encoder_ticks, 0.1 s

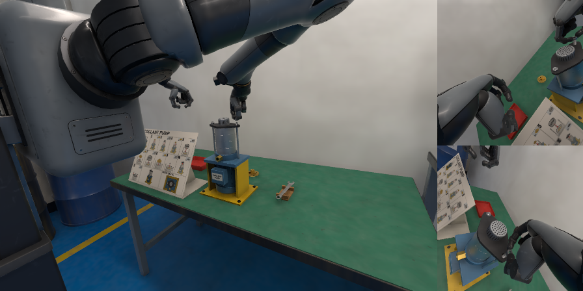R joints 94 66 -94 117 74 -41 41, 580 -46 328, 1 -1 -100, 76 65 0, 1, tips 16 34 108, 25 57 109, 6 45 63, -14 42 56. L joints 34 78 -23 127 67 -73 38, 554 240 378, 0 0 -100, -97 26 0, 7, tips 17 -30 108, 25 -63 109, 6 -44 75, -13 -40 67. Torso joints 683. Base. Camera -95 -498 456, 74 61 -27, 62 -78 -8
3117,2795,982,3381,2887,1578,2511,1,16,34,108,25,57,109,6,45,63,-14,42,56,2433,2931,1790,3495,2808,1218,2486,7,17,-30,108,25,-63,109,6,-44,75,-13,-40,67,683,0,0,2048

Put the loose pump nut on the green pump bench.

3146,2804,976,3382,2924,1573,2496,0,19,44,103,25,49,104,6,45,63,-13,42,56,2502,2860,1712,3498,2744,1177,2540,9,17,-28,108,25,-64,109,6,-43,75,-13,-40,67,681,0,0,2048
